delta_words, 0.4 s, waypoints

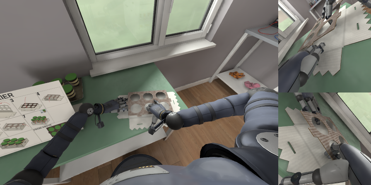R 89 613 284, 3 99 12, -50 -10 86, 95, tips 81 -14 103, 22 96 121, 4 96 126, -12 94 122, -38 122 86. L -137 644 324, 16 98 13, -80 21 -56, 23, tips 56 -104 74, 27 -140 100, 4 -143 112, -18 -145 97, -39 -123 85. Head -14 53. Camera 1364, 0 79 61, 100 0 0

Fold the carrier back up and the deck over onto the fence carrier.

R right 3 down 13 near 3 tipnear 3 tipright 1 open 1t500500500i500500500m503510500r498501500l500501499 L left 60 up 53 near 44 tipnear 5 cw 2 tipleft 7 close 1t499500501i500497497m501503502r500500500
